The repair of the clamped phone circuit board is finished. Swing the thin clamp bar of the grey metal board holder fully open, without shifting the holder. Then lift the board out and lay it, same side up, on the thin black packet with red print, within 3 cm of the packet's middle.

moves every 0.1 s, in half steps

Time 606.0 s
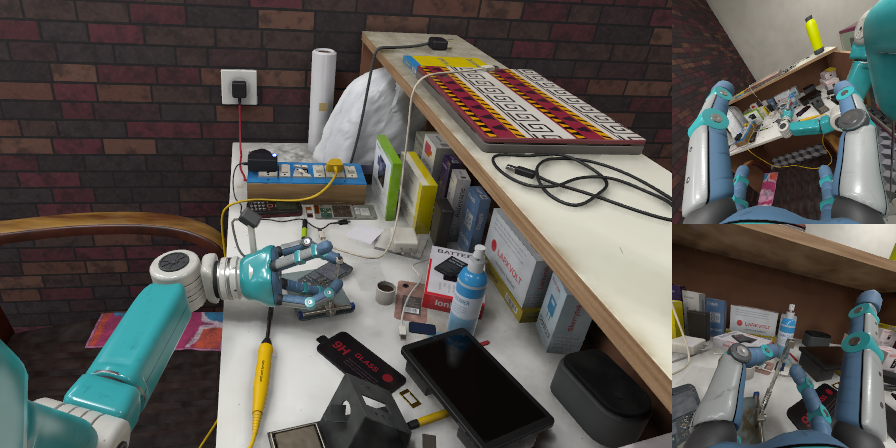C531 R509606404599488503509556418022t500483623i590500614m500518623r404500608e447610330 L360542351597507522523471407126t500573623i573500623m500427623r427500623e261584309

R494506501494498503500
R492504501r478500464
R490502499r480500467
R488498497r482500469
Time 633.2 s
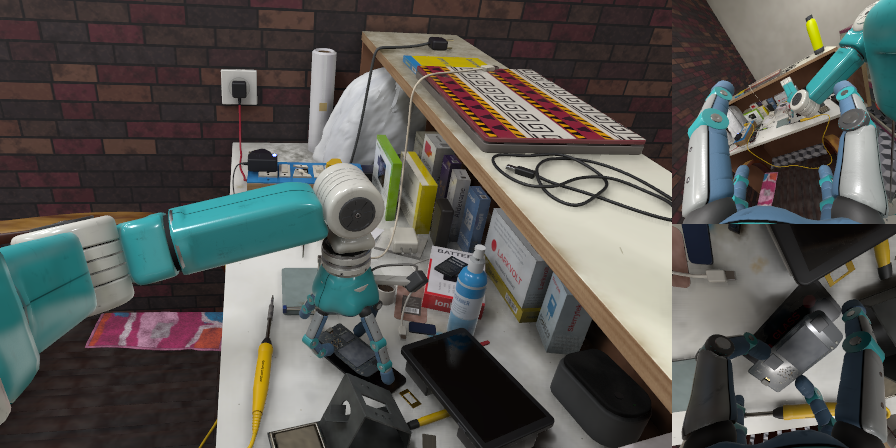C531 R513622385505600499425503434039t500473611i580500620m500526611r418500619e443577360 L360542352597507522523470407126t500573623i573500623m500427623r427500623e261584309

R525510497
R514504498
R506500499
hold
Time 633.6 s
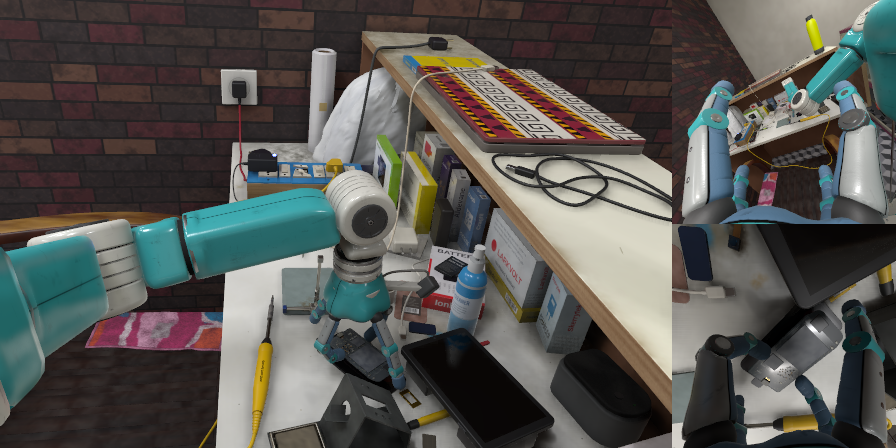C531 R516624385505600499425503434039t500473611i580500620m500526611r418500619e446578360 L360542352597507522523470407126t500573623i573500623m500427623r427500623e261584309

hold
R500498500
R502502498502500500500
R505506495502498502500
R507506495502496502500
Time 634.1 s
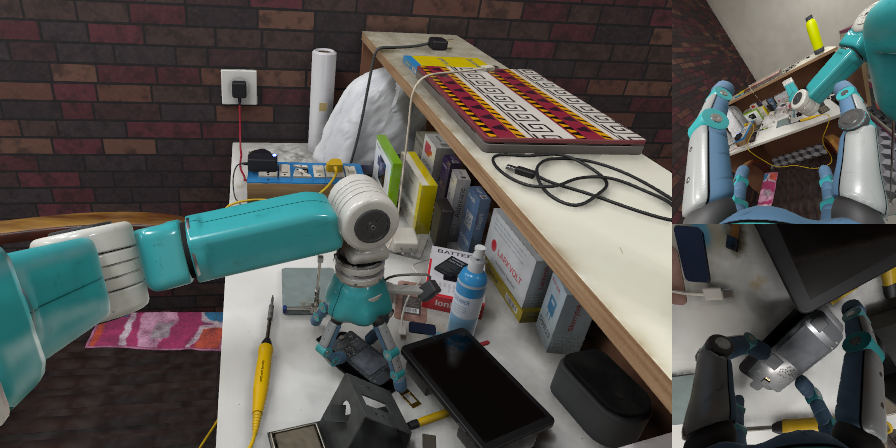C531 R517625384504600500425503434039t500473611i580500620m500526611r418500619e447578360 L360542352597507522523470407126t500573623i573500623m500427623r427500623e261584309

R507506495
R504506497
R500506498
R500504498
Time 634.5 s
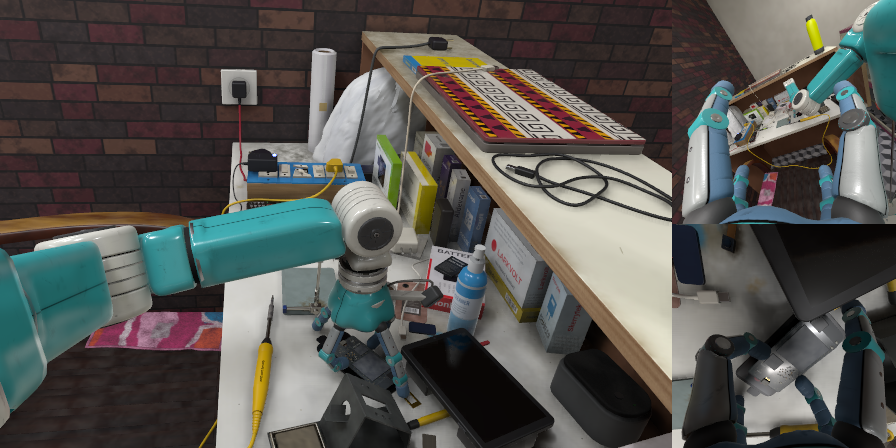C531 R517627384504600500426503433039t500473611i580500620m500526611r418500619e447579359 L360542352597507522523470407126t500573623i573500623m500427623r427500623e261584309

R500502498
R500502498
R500502498
R500502498
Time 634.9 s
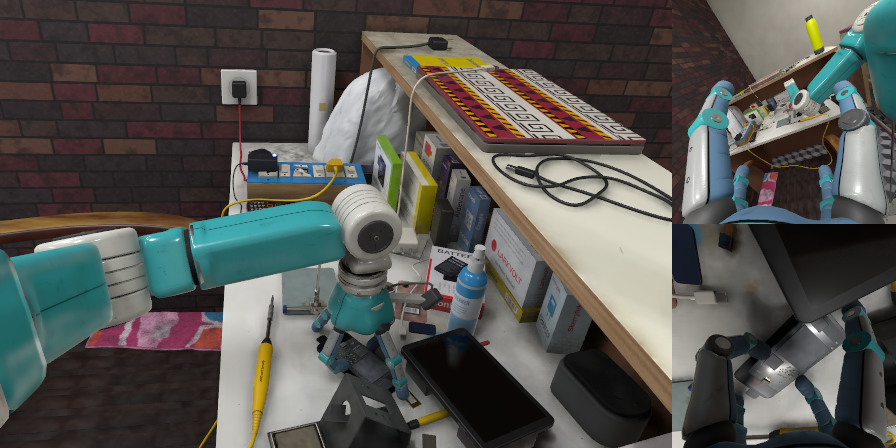C531 R518628384504600501426503433039t500473611i580500620m500526611r418500619e447580359 L360542352597507522523470407126t500573623i573500623m500427623r427500623e261584309

R500502500
R500502500
hold
R500502498
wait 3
R500502500
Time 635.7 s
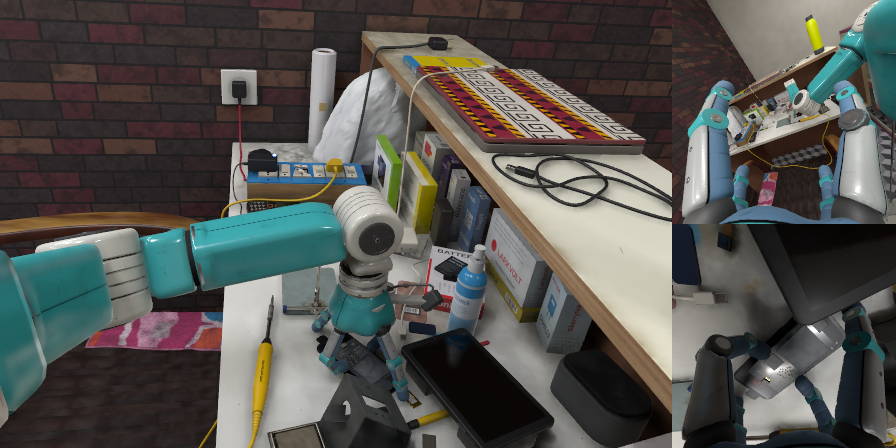C531 R518628384504600501426503433039t500473611i580500620m500526611r417500619e448580359 L360542351597507522523470407126t500573623i573500623m500427623r427500623e261584309

R500504500500500500500
R500506500
R500506500500502500500
hold
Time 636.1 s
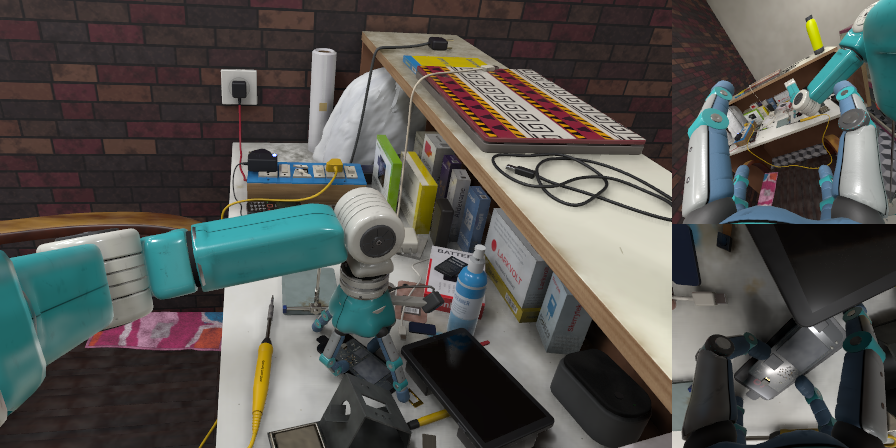C531 R518628384503600502426504433039t500473611i580500620m500526611r417500618e448580359 L360542351597507522523471407126t500573623i573500623m500427623r427500623e261584309

hold
R500498500500500500500
hold
hold
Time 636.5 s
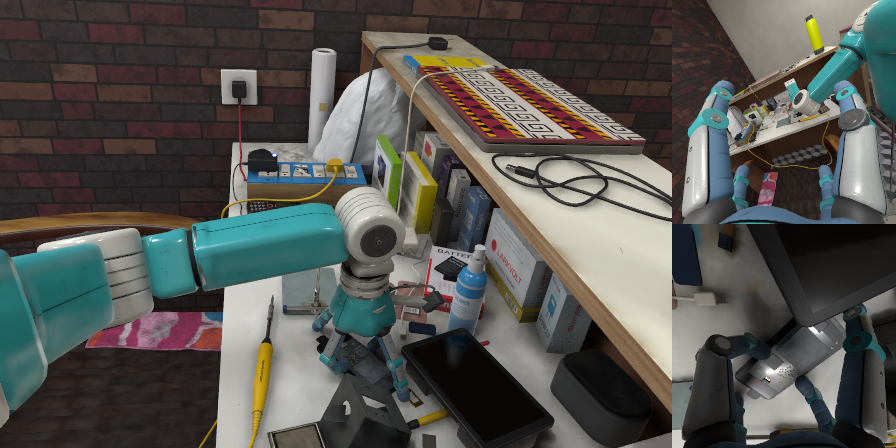C531 R518628384503600502426504433039t500473611i580500620m500526611r417500619e448580359 L360542352597507522523470407126t500573623i573500623m500427623r427500623e261584309

hold
hold
R500498498
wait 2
R500498500
R500500500t500503499m500496499r501500500
R500504500t500501500m500499500r501500500
R500506500498500500500t500499500i499500500m500501500r499500500
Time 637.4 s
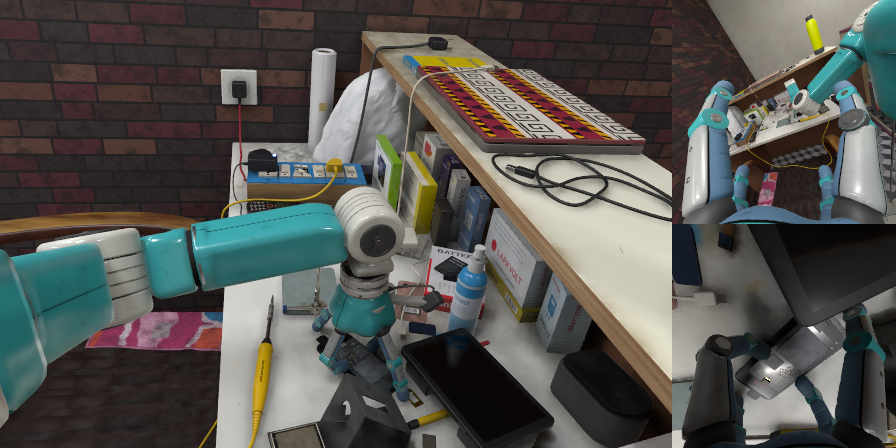C531 R518628384503600502426504433039t500474611i580500620m500526611r417500618e448580359 L360542352597507522523470407126t500573623i573500623m500427623r427500623e261584309

Rt500497500i499500500m500503500r501500501
Rt500495500i499500500m500504500r501500501
Rt500494502i503500499m500507503r499500499
Rt500494504i507500496m500507505r494500496
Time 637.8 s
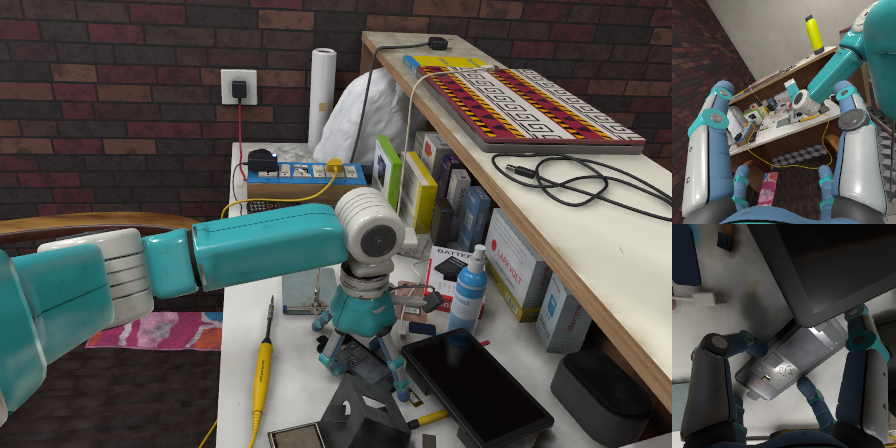C531 R518628384503600502426503433047t500469612i581500619m500530612r416500618e448580359 L360542351597507522523471407126t500573623i573500623m500427623r427500623e261584309

Ri511500493r493500495
Ri513500490m500505504r488500490
Ri510500493m500506504r492500493
Rm500507504r493500494
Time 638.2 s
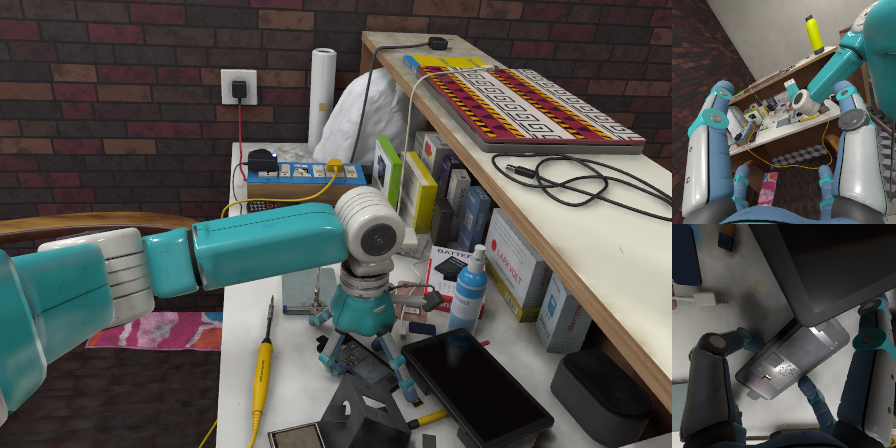C531 R518628384503600501426503433052t500465615i593500611m500531613r408500612e448580359 L360542351597507522523470407126t500573623i573500623m500427623r427500623e261584309

Rm500508505r496500496
Rm500509505r497500497
Rm500510505
Rm500511505
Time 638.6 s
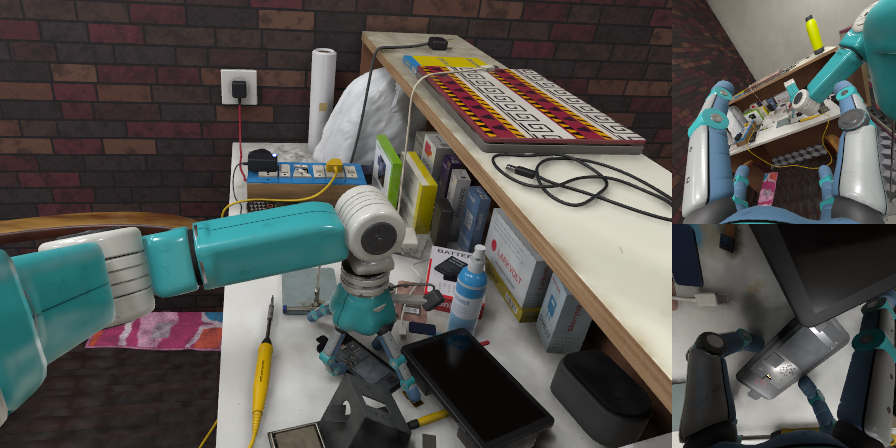C531 R518628384503600501426503433053t500465615i596500609m500532614r404500609e448579359 L360542351597507522523470407126t500573623i573500623m500427623r427500623e261584309

hold
Rm500512505
Rm500513505
Rt500499501m500514505
R498506498m500514505
Rm500515505
R499506496
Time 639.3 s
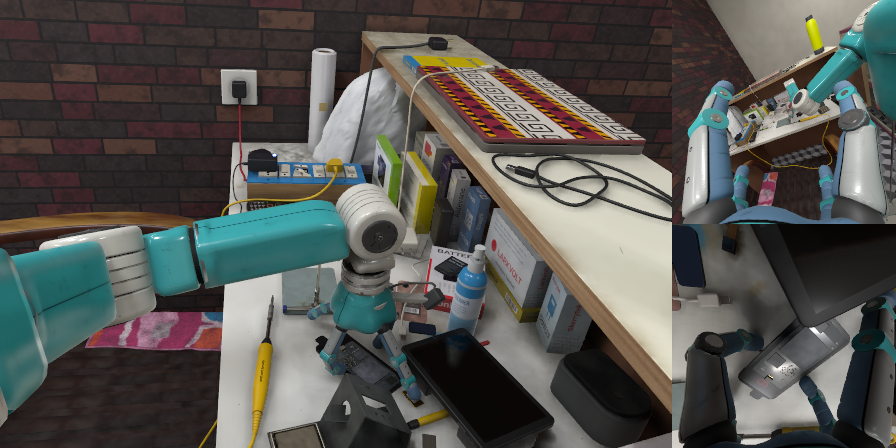C531 R518627385503600501426503433056t500464616i596500609m500534616r404500608e449579359 L360542351597507522523470407126t500573623i573500623m500427623r427500623e261584309

Rm500515504
hold
Rm500514503
hold
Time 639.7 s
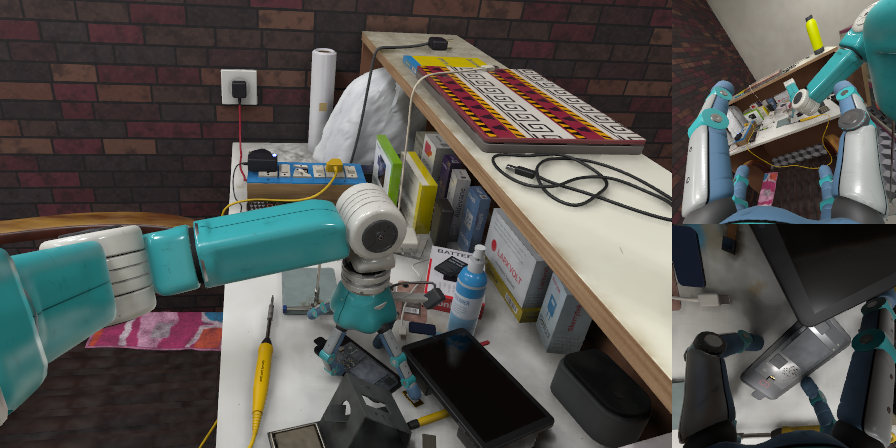C531 R518627385503600501426503433059t500464616i596500609m500536617r404500608e449579359 L360542351597507522523470407126t500573623i573500623m500427623r427500623e261584309

hold
Rm500512503
Rm500511503
Re489478511
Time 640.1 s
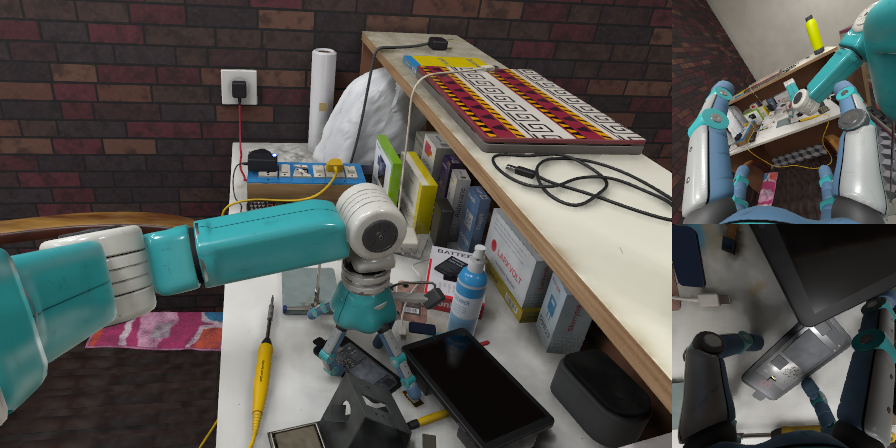C531 R518627384503600501426503433060t500464616i596500609m500537616r404500608e449579359 L360542351597507522523470407126t500573623i573500623m500427623r427500623e261584309

Rm500510503e485448524
R500508496e490432529
Re495430526
Rm500509503e499430522
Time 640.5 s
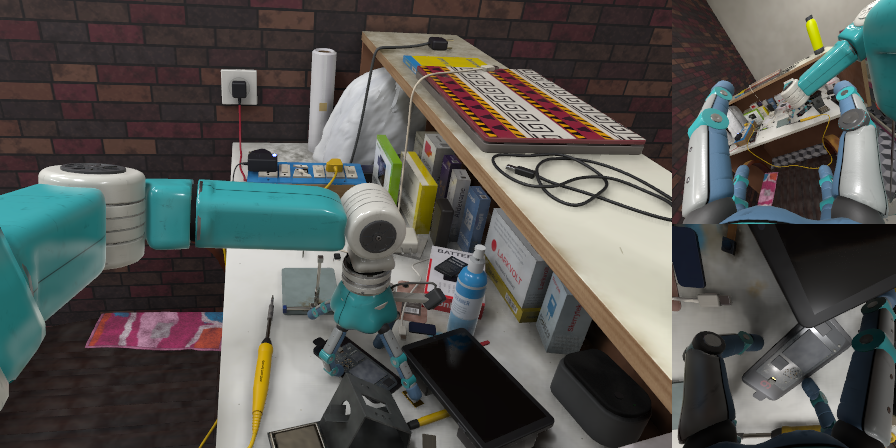C531 R518627385502600501426503433060t500464616i596500609m500538616r404500608e447565365 L360542351597507522523471407126t500573623i573500623m500427623r427500623e261584309

R500508496m500508503e506430519
Re512428516
Rm500507503e519428512
R502508496e525428507
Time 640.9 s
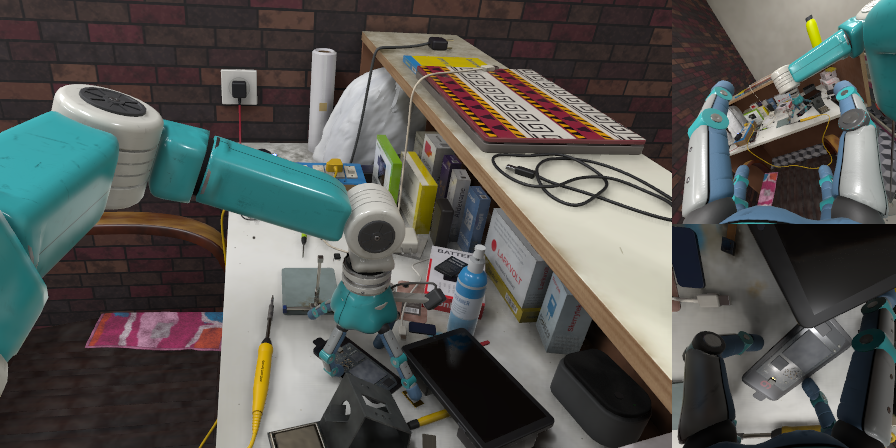C531 R518627385502600501426502433060t500464616i596500609m500538616r404500608e450549369 L360542351597507522523470407126t500573623i573500623m500427623r427500623e261585309

Rm500506503e532432504
Re536436500
R501508494m500505503e541434495
R502506496m500504503e535448494
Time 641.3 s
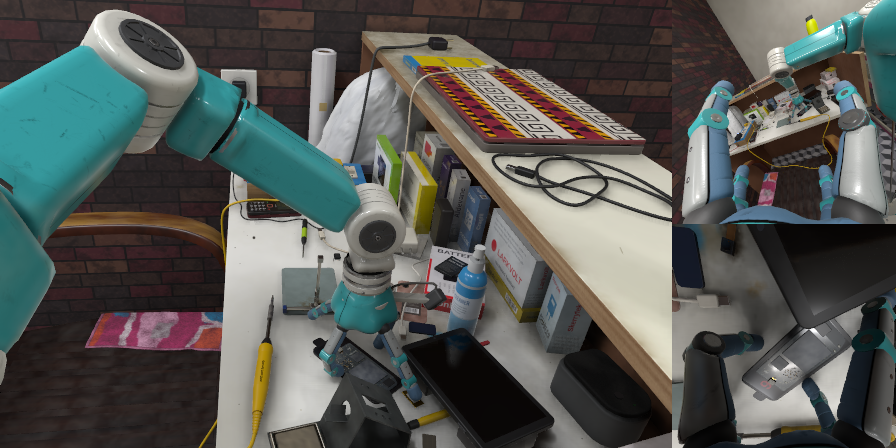C531 R518627385502600501426502433061t500464616i596500609m500538617r404500608e458533369 L360542352597507522523471407126t500573623i573500623m500427623r427500623e261585309

R502500496e519470494
R500494496m500503502
R500488496m500502501
R496478498502500498500m500497499
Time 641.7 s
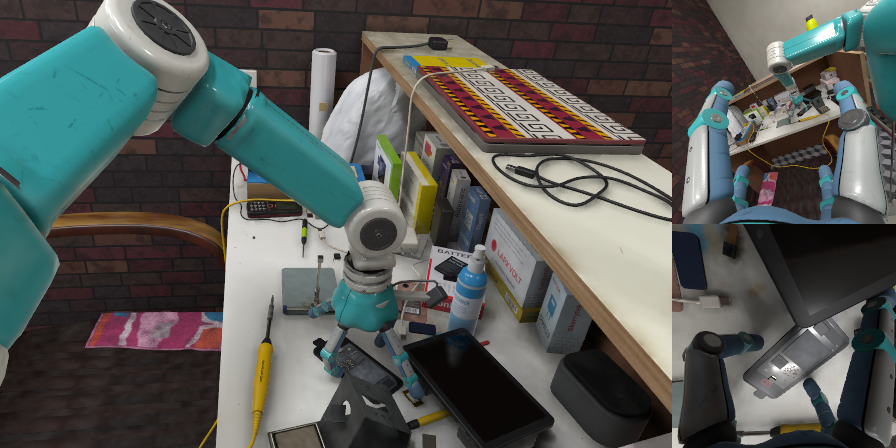C531 R518626384502600501426503433063t500464616i596500609m500541619r404500608e461529368 L360542352597507522523470407126t500573623i573500623m500427623r427500623e261585309

R486464496m500495498
R480454496m500495498
R486446496
R494444497
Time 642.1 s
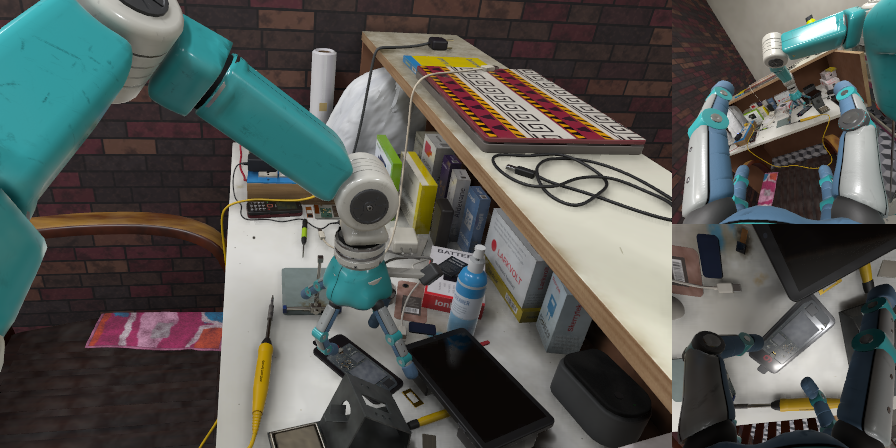C531 R515616384503600502426503433058t500464616i596500609m500536617r404500608e456522367 L360542352597507522523470407126t500573623i573500623m500427623r427500623e261584309

R496444498
R494444497
R491442495
R485442494
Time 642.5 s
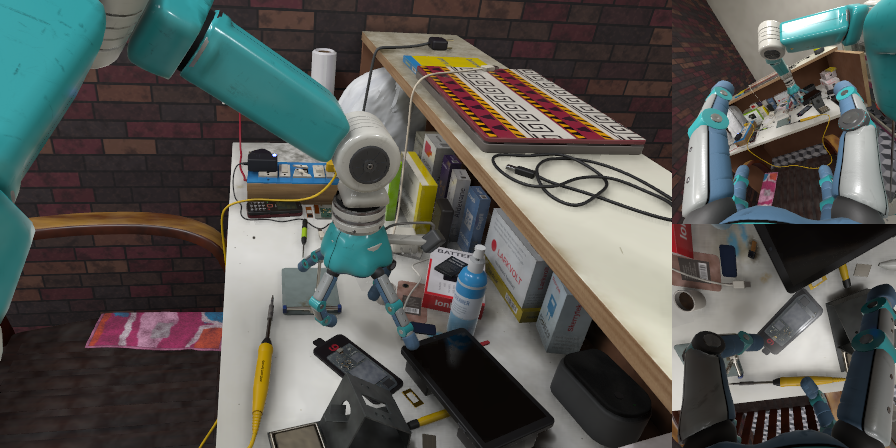C531 R513604383503600502426503433058t500464616i596500609m500536617r404500608e452514365 L360542352597507522523470407126t500573623i573500623m500427623r427500623e261584309

R483440494
R481446492502500500500
R475458487506500499500
R468466482510500497500
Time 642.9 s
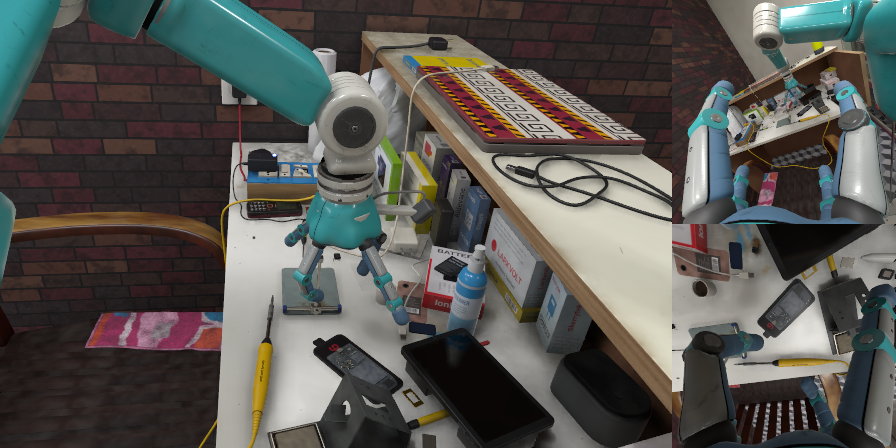C531 R508594381504600505426506433058t500464616i596500609m500536617r404500608e446506362 L360542352597507522523470407126t500573623i573500623m500427623r427500623e261584309

R459464477512500498500
R451460474514500498500
R449458472516500498500
R451460472516500498500e448460461
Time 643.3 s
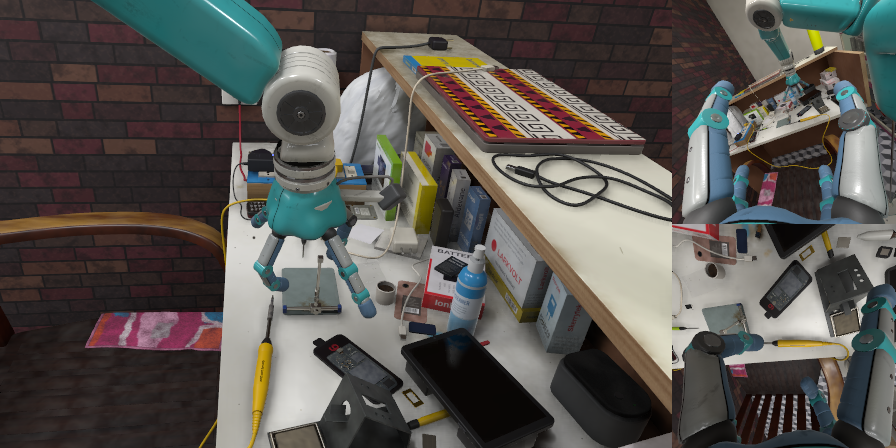C531 R498586376505599516426515434058t500464616i596500609m500536617r404500608e437495354 L360542352597507522523470407126t500573623i573500623m500427623r427500623e261584309

R455464474514500498500e446474467
R462468479512500498500e454478468
R472474484510500499500
R483484490506500499500
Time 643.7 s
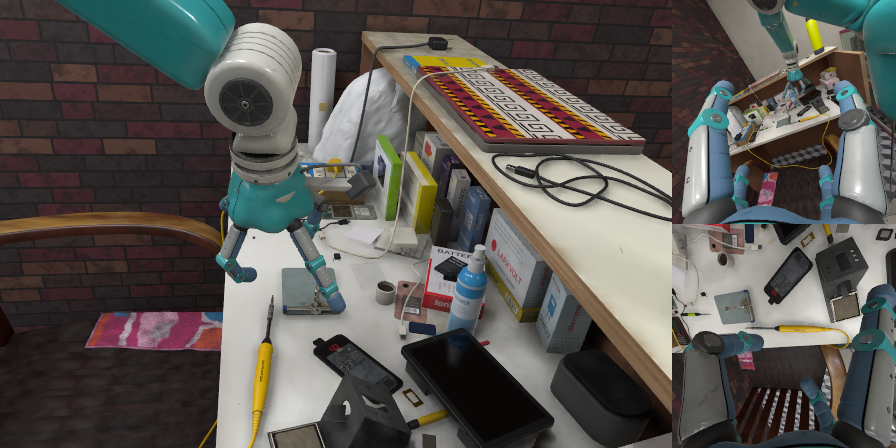C531 R490580372507597525426522436058t500464616i596500609m500536617r404500608e427489347 L360542352597507522523470407126t500573623i573500623m500427623r427500623e261585309

R493492495
hold
hold
hold
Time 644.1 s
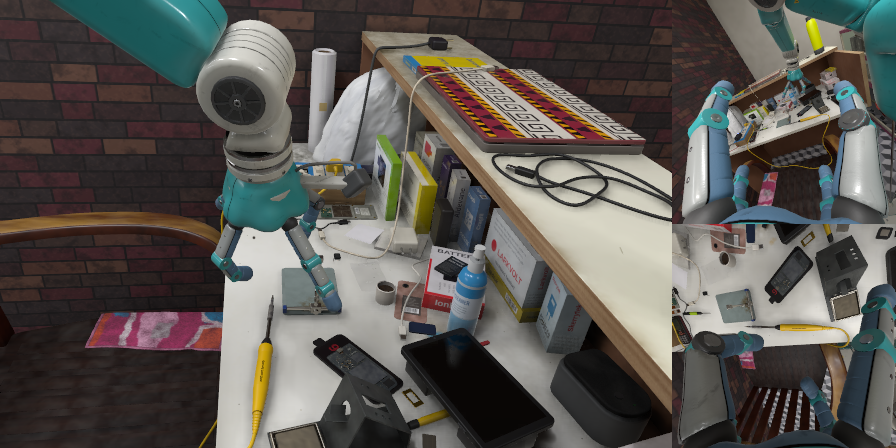C531 R490579372507596525426522436058t500464616i596500609m500536617r404500608e426489346 L360542352597507522523470407126t500573623i573500623m500427623r427500623e261584309

hold
hold
hold
hold
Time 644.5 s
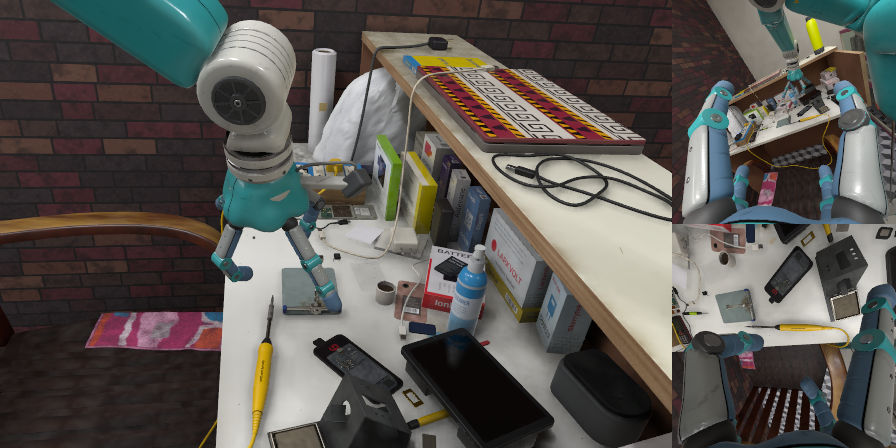C531 R490579372507596525426522436058t500464616i596500609m500536617r404500608e426489346 L360542352597507522523470407126t500573623i573500623m500427623r427500623e261584309

done
